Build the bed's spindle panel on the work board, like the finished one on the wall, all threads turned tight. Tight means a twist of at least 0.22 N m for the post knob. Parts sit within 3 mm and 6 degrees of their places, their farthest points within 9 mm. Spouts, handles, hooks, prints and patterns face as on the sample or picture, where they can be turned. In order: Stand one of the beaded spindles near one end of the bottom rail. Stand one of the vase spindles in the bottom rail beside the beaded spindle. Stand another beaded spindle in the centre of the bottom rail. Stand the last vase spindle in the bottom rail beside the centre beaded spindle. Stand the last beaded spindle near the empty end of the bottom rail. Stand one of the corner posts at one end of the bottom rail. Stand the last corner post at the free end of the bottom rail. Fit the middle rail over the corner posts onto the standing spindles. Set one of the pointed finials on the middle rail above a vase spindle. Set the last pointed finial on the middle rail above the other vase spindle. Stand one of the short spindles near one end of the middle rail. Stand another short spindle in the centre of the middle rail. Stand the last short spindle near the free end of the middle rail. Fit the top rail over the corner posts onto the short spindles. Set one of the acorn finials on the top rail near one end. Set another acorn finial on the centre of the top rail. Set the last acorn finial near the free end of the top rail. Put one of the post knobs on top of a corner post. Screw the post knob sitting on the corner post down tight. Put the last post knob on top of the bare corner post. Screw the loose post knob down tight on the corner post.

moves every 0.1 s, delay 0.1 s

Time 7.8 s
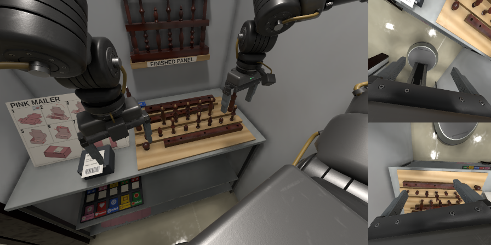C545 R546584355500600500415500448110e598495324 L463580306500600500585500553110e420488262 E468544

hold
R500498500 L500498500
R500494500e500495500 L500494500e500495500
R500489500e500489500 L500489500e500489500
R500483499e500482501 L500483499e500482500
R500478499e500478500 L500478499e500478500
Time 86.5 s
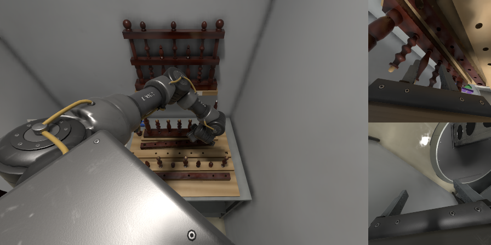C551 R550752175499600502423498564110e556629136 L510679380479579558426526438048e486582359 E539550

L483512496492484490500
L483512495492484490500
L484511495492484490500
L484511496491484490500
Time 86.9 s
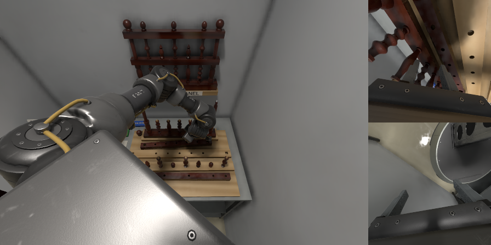C551 R550752175499600502423498564110e556629136 L503684379479587544446527421048e475583363 E539550

L485512495491484489500e470499507
L484512496492484489500
L485511496492484489500
L485511495492484490500
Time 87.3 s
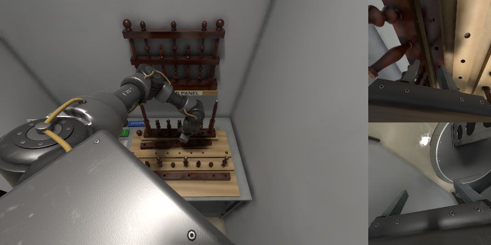C551 R550752175499600502423498564110e556629136 L497689377484594529469524408048e462583365 E539550

L485511495491484490500
L485511495491484490500
L485511496492484489500
L486510496493485490500
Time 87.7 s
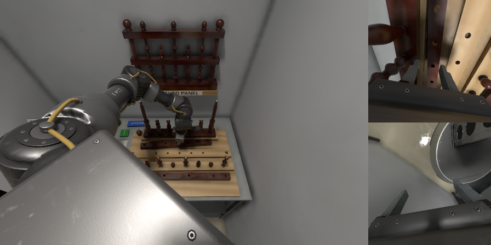C551 R550752175499600502423498564110e556629136 L491693375493599516493515401048e449585365 E539550

L488508497493487491500
L493505498495492494500
hold
hold
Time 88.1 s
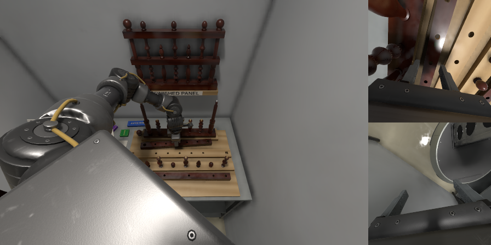C551 R550752175499600502423498564110e557629136 L488696374500600508506508401048e442585364 E539550

L500500500
hold
L499506500
L500516500
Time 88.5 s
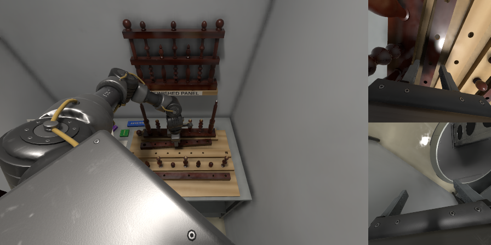C551 R550752175499600502423498564110e556629136 L488696375500600508506508401048e442586364 E539550

L500518499500500501460
L500511500501499501460
L500503500501499500460
L501500500500500500460
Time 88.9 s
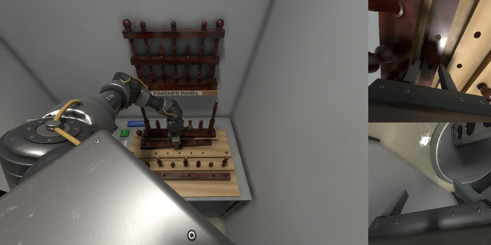C551 R550752175499600502423498564110e556629135 L488701374499600509507509401034e444589363 E539550

L500499500500500500490
L500499500500500500490
L500499500500500500490
hold
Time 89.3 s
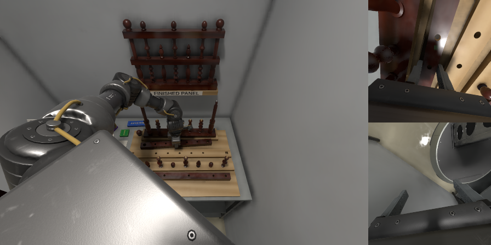C551 R550752175499600502423498564110e556629135 L488701374499600509507509401034e444589363 E539550

L500495500
L500488500
L501482500
L501480500
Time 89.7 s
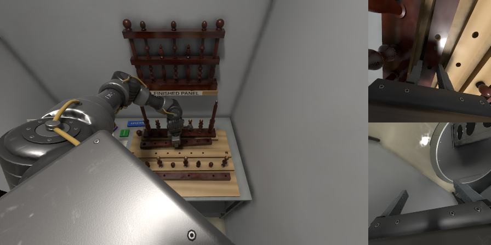C551 R550752175499600502423498564110e556629135 L488697374499600509507509401034e443587364 E539550

L500484499e496488504
L500490500
hold
L500499500
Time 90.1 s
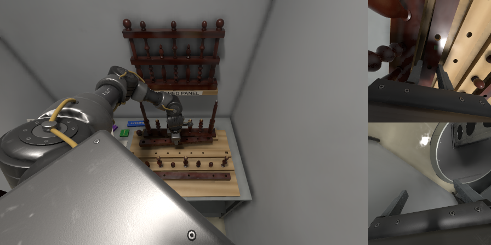C551 R550752175499600502423498564110e556629135 L488693374499600509507509401034e442584365 E539550

hold
L500497499
L500486499
L500471500
L500456500
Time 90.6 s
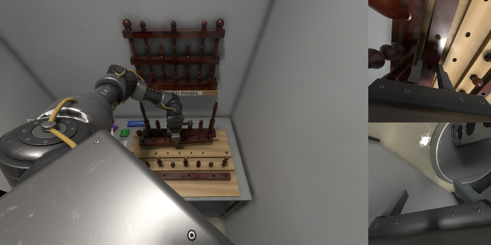C551 R550751175499600502423498564110e556629135 L488688374499600509507509401034e440581365 E539550

L500446500
L500441500e488465506
L500440500
L501441499
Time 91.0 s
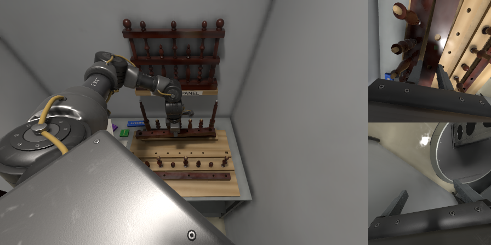C551 R550751175499600502423498564110e556629135 L488666374499600509507509401034e435568367 E539550

L501439500e492462503
Re500499501 L500440500e496455502
Re501499502 L500440500e497448500
L501440499e498445498
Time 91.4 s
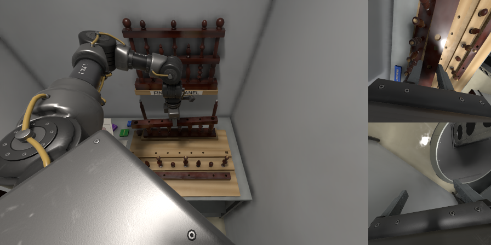C551 R550752175499600502423498564110e557629135 L488643374499600509507509401034e433552368 E539550

L501442501e500445495
L503444512500501500500e501450493
L506452524500503500500e504463494
L510468537500504500500e512481498
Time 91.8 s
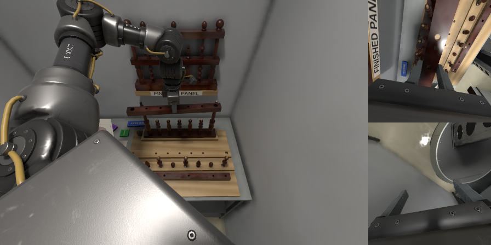C551 R550752175499600502423498564110e557629136 L489622379499600509505509401034e433533366 E539550

L512484544501504500500e517491501
L510501536
L506511523501501500500
L502511508
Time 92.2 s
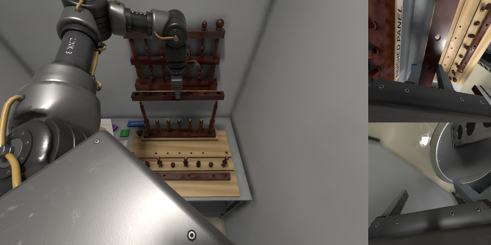C551 R550752175499600502423498564110e556629135 L493620392499600509501509400034e439532366 E539550

hold
hold
hold
hold
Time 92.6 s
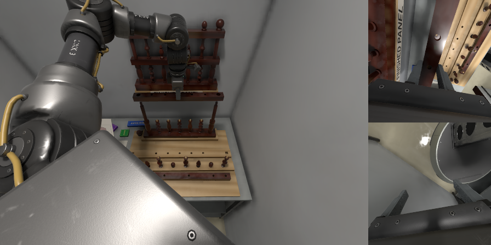C551 R550752175499600502423498564110e557629136 L493621393500600509501509400034e439533367 E539550

hold
L500504501
L500509501
L500516500
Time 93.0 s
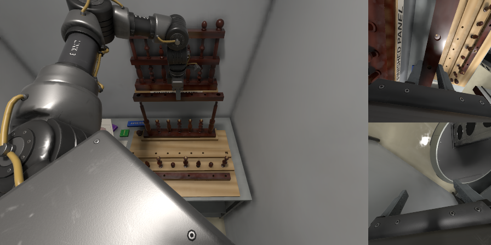C551 R550752175499600502423498564110e557629136 L493623393500600509501509400034e440534367 E539550

L500519500
L500520499
L500517500
L500513499
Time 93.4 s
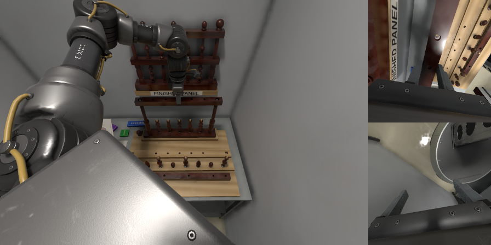C551 R550752175499600502423498564110e557629135 L493631393499600509501509400034e440538368 E539550

L500509499
L500504499
hold
L500499500
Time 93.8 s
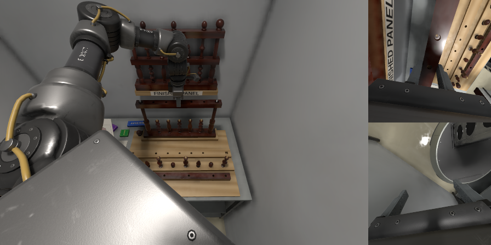C551 R550752175499600502423498564110e557629136 L493634393500600509501509400034e441540369 E539550

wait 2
L500511500
L500523500e505510502
L500531500
L500532500
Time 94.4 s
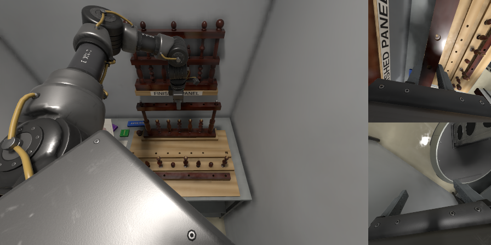C551 R550752175499600502423498564110e557629136 L493641393500600509501509400034e443544369 E539550

L500533499
L500533499
L500532499e505524502
L500529500e504525501
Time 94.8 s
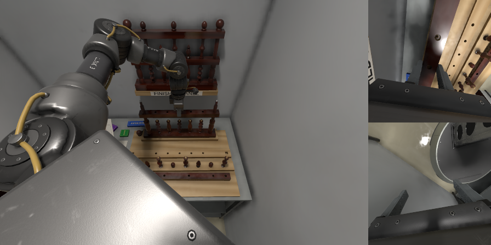C551 R550752175499600502423498564110e557629136 L493655393500600509501509400034e445553370 E539550

L500521500e502518500
L500515500e503510500
L500510499
L499510499500500500500
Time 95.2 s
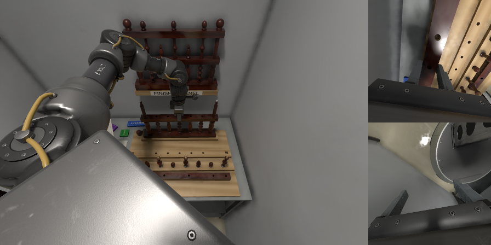C551 R550752175499600502423498564110e557629136 L493662393500600510501510400034e446558370 E539550

L499512500
L498513501
L498511501
hold
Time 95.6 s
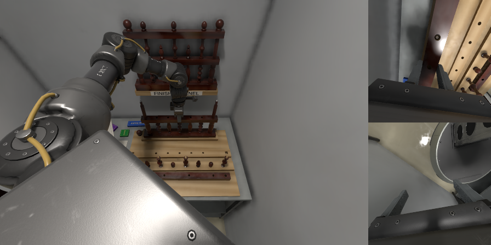C551 R550752176499600502423498564110e557629137 L493664394500600509501509400034e446559371 E539550

hold
L498510501
hold
L498511501
L497513501
L497514501
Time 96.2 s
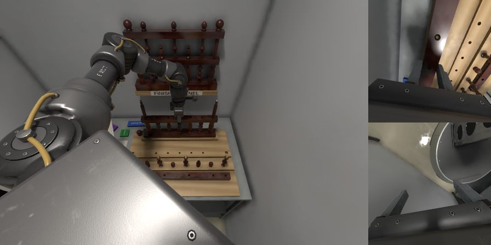C551 R550752176499600502423498564110e557629137 L493664394500600509501509400035e446559371 E539550

L497514501
hold
hold
hold
L498506500
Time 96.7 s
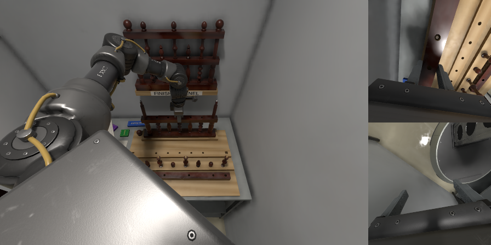C551 R550752176499600502423498564110e557629137 L493664394500600509501509400035e447560371 E539550

L499502500500500501512
L500500500
hold
hold
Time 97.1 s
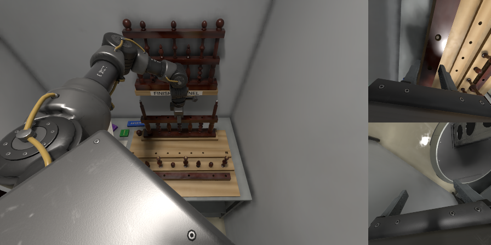C551 R550751175499600502423498564110e557629135 L493664393500600509501509400047e447559369 E539550

hold
hold
L500498500
L501488499499500500500
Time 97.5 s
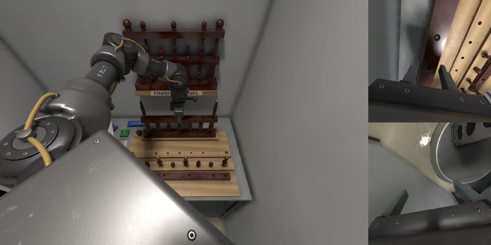C551 R550752175499600502423498564110e557629136 L493664393499600509500509400047e447559370 E539550

L503476494499500500491
L509473480498500500500
L516479464497500500500
L521495455e513497501
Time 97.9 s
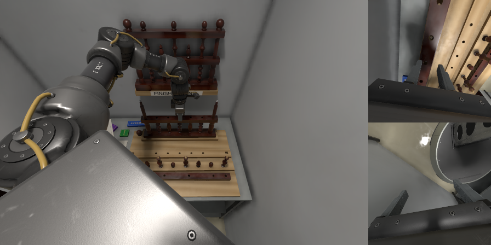C551 R550752175499600502423498564110e557629136 L497655386500600507501507400038e446555370 E539550

L523511453498500500500e521506501
L524521452498500500500e526515500
L523523453497500500500e527519499
L523523452e529519498
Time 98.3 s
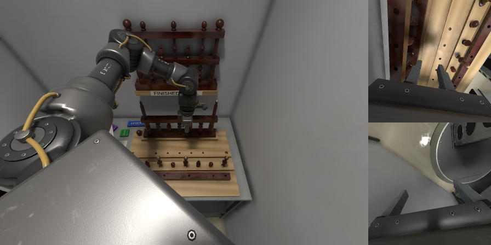C551 R550752175499600502423498564110e556629136 L505661367499600504501504400038e455559370 E539550

L523524451498500499500e533520496
L523524453498501499500
L522527455498501500500
L519534461498500500500
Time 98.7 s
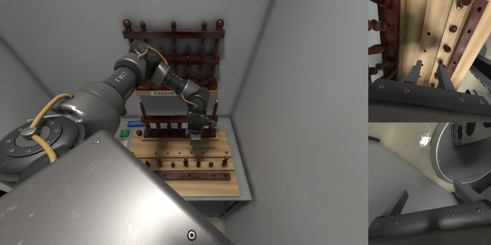C551 R550752175499600502423498564110e557629136 L514671348500600502500502400038e468568368 E539550

L516542467
L510549478
L505551488e513536486
L501545495e508529488
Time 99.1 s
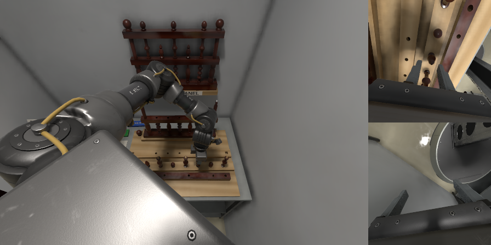C551 R550752175499600502423498564110e557629136 L519690338499600501500501400038e477583362 E539550

L500533499
L500518500
L500507500
hold
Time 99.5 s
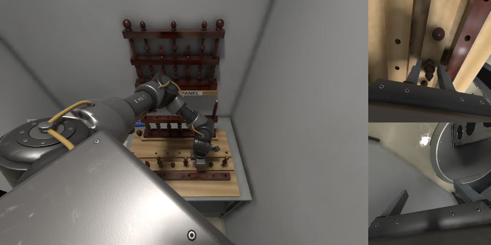C551 R550752175499600502423498564110e557629136 L519699338500600501500501400038e478589359 E539550

hold
L500500500499500500462
L500500501
hold
L500498501
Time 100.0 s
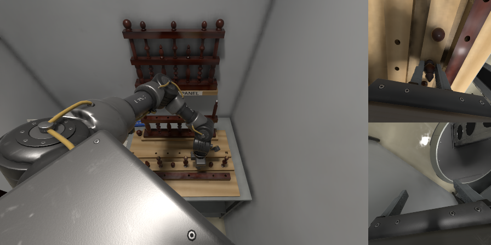C551 R550752175499600502423498564110e557629136 L519699338500600500500500400025e478589360 E539550

L500487501
L500473503
L498460511
L495453518e487463515
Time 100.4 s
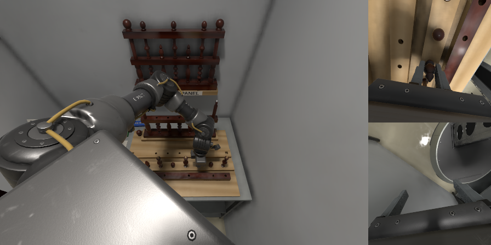C551 R550752175499600502423498564110e557629136 L519692339500600500500500400025e476583362 E539550

L493453528
L491457535
L490461541
L489463544
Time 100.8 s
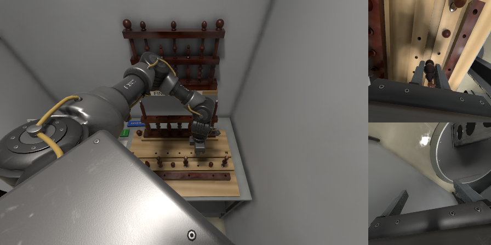C551 R550752175499600502423498564110e557629136 L516674351500600500500500400025e468568368 E539550

L489465544
L489465545e482472505
L489465544e484472503
L490467545e487476503
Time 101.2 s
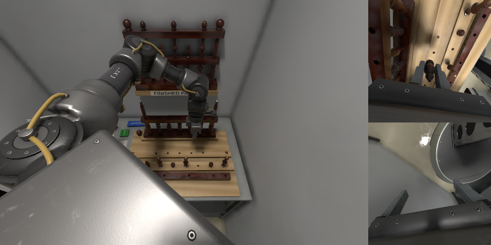C551 R550751175499600502423498564110e557629135 L512659368500600500500500400025e460556370 E539550

L492474549e493481502
L494485550
L497495543
L500504530
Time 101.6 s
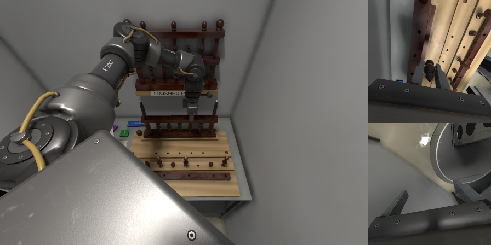C551 R550752175499600502423498564110e557629136 L509650388500600499500499400025e459552370 E539550

L500506514
L500503505
hold
hold
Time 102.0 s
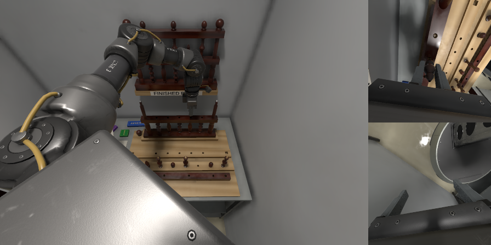C551 R550752175499600502423498564110e557629136 L509652393500600500500500400025e461553370 E539550

hold
L500505500
L500511500
L500513500
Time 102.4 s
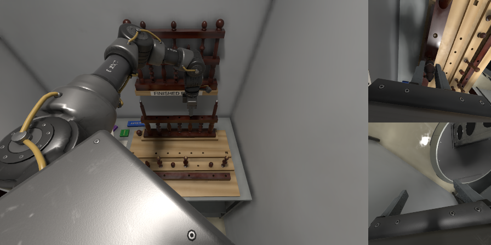C551 R550752175499600502423498564110e557629136 L509653393500600500500500400025e461555370 E539550

L500512500
L500510500
L500510500
L499512500
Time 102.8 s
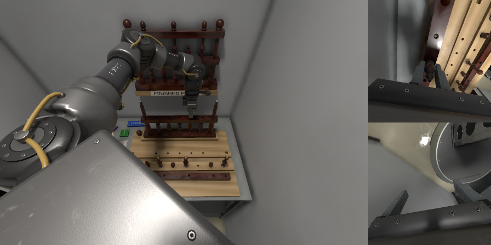C551 R550752175499600502423498564110e557629136 L509657393500600500500500400025e462557370 E539550

L498514501
L498512501
hold
hold
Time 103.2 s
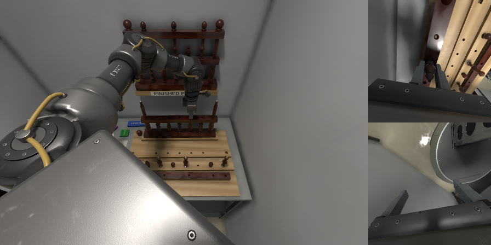C551 R550752176499600502423498564110e557629137 L510659394500600500500500400025e462558370 E539550

L499505500
L499502499500500500513
L499501499
hold
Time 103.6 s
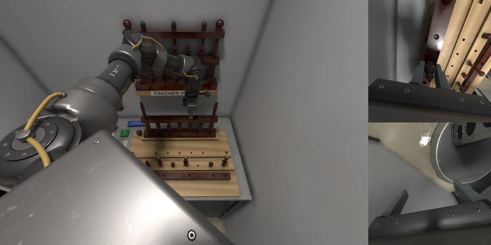C551 R550752175499600502423498564110e557629136 L509659393500600500500500400032e461558370 E539550

hold
hold
hold
L500497501
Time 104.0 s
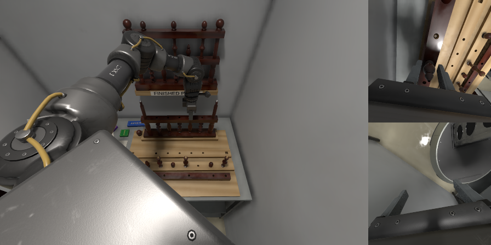C551 R550752175499600502423498564110e557629136 L509659393500600500500500400038e462558370 E539550

L500486501
L500472500
L499456498e492470500
L495449494
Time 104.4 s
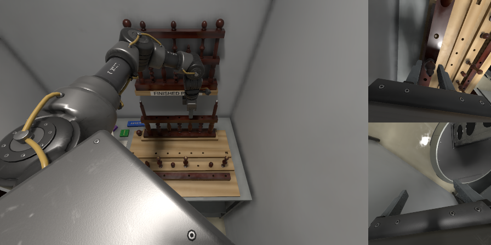C551 R550752175499600502423498564110e557629135 L509652393500600501500501400038e459552370 E539550

L484457485
L472475474
L464498468
L461517466
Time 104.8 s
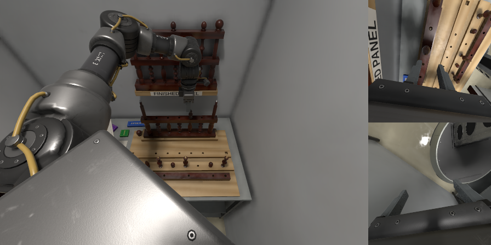C551 R550752175499600502423498564110e556630136 L502637386500600501500501400038e445545370 E539550

L461528464e465514496
L463530464
L464529465
L463529465
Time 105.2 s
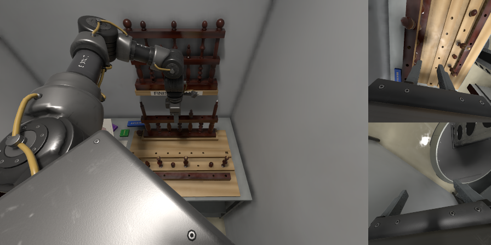C551 R550751175499600502423498564110e557629135 L487647372500600501500501400038e431550368 E539550

L462530465
L462530465
L462530465e473517489
L463530465
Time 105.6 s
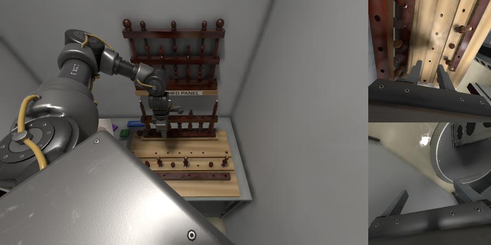C551 R550751175499600502423498564110e557629135 L472659358500600501500501400038e419558364 E539550

L464530465e471522485
L464532466
L467537470
L472543475
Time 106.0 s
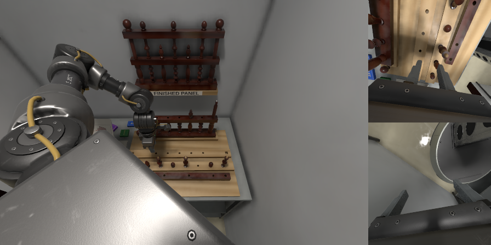C551 R550752175499600502423498564110e557629136 L457672345500600501500501400038e408567359 E539550

L480549482e495529491
L487551488e503531494
L494545494e509528497
L498535498
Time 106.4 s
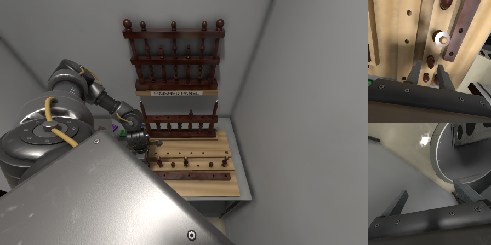C551 R550752175499600502423498564110e557629136 L449692338500600500500500400038e409578356 E539550

L500519500
hold
hold
hold
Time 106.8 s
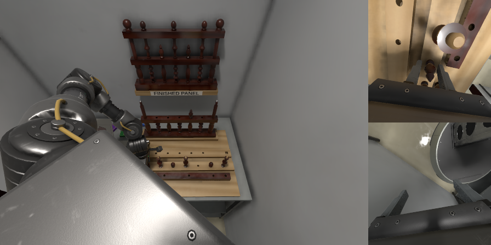C551 R550752175499600502423498564110e557629136 L449699338500600500500500400038e411581356 E539550

hold
L500500500500500500462
L500500499
hold
